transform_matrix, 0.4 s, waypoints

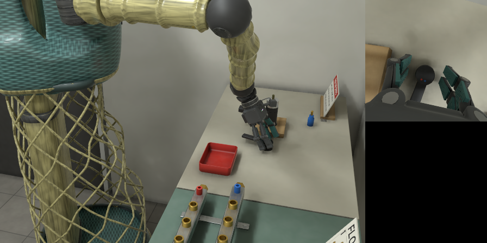R 709 -304 36, 42 -28 -86, -55 -84 0, 76. Base. Camera 202 -1614 842, 12 87 -47, 99 -14 0
matrix: 0.725 -0.546 0.420 0.709 -0.471 -0.838 -0.275 -0.304 0.502 0.002 -0.865 0.036; gripper: 0.076
base: 0.000 0.000 0.000

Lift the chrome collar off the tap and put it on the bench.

matrix: 0.751 -0.495 0.437 0.689 -0.425 -0.869 -0.253 -0.247 0.505 0.004 -0.863 0.126
